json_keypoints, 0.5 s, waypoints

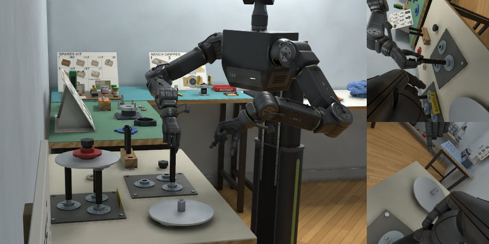R 502 63 151, 0 0 -100, 42 91 1, 2, tips 18 29 105, 14 50 105, 5 38 58, -8 35 52, -18 34 47. L 480 286 202, 58 0 -82, 0 100 0, 61, tips 13 11 103, 13 -89 104, 5 -37 63, -8 -34 56, -18 -33 50. Base. Camera 1576 1509 649, -59 -77 -21, -80 60 2
{"right": {"points": [501.9, 62.5, 271.5, 497.4, 52.9, 151.4, 506.9, 73.2, 151.6], "thumb": [17.8, 29.1, 104.8], "index": [13.9, 50.0, 104.5], "middle": [5.0, 38.1, 58.3], "ring": [-8.2, 34.8, 51.5], "little": [-18.3, 34.3, 47.2]}, "left": {"points": [411.0, 285.9, 299.7, 480.1, 326.4, 201.7, 480.0, 245.6, 201.6], "thumb": [12.7, 10.6, 103.2], "index": [12.6, -88.8, 103.8], "middle": [4.8, -36.8, 62.7], "ring": [-8.4, -33.7, 55.8], "little": [-18.3, -32.7, 50.3]}, "base": [0.0, 0.0, 0.000]}

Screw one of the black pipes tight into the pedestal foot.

{"right": {"points": [506.2, 59.6, 271.7, 499.6, 44.9, 151.6, 514.0, 75.4, 151.8], "thumb": [15.9, 21.5, 105.0], "index": [11.8, 58.0, 105.5], "ring": [-8.2, 34.8, 50.8], "little": [-18.1, 34.3, 47.3]}, "left": {"points": [412.9, 284.6, 299.4, 481.9, 325.4, 201.3, 481.7, 244.1, 201.0], "thumb": [12.6, 10.3, 103.3], "index": [13.0, -89.0, 104.2], "middle": [4.8, -36.7, 62.6], "ring": [-9.0, -33.9, 55.8], "little": [-18.1, -32.5, 50.7]}, "base": [0.2, -0.1, -0.001]}
